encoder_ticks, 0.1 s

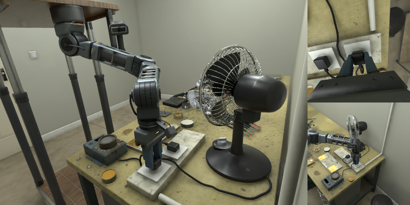R joints -24 69 89 78 -70 -86 126, 907 -149 811, 0 -2 -100, 0 -100 2, 35. Torso joints 329. Camera 1217 -489 1165, -61 73 -32, 78 61 -10
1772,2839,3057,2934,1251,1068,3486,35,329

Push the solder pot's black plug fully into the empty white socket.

1777,2826,3065,2916,1261,1081,3493,0,328
